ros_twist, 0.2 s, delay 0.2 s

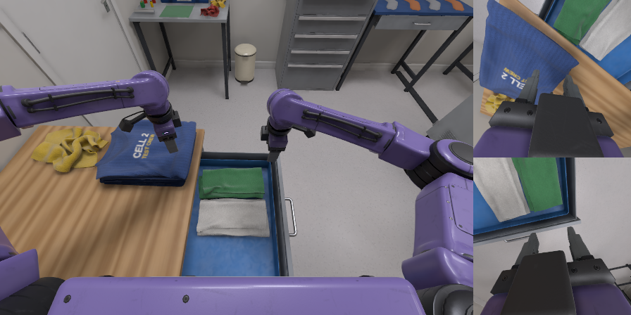R 508 -118 955, 10 0 -99, 99 -3 10, 60. L 509 212 997, 7 7 -100, -93 -36 -9, 50. Base. Head 0 56. Camera 121 0 1481, 56 0 -83, 0 -100 0

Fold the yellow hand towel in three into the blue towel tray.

right_twist: {linear: {x: 0.000, y: 0.000, z: 0.000}, angular: {x: 0.00, y: 0.00, z: 0.00}}
right_gripper: {position: 0.060}
left_twist: {linear: {x: 0.000, y: 0.207, z: -0.003}, angular: {x: -0.07, y: -0.01, z: 0.70}}
left_gripper: {position: 0.050}
cmd_vel: {linear: {x: 0.000, y: 0.000}, angular: {z: 0.00}}
head: {pan: 0.00, tilt: 0.00}
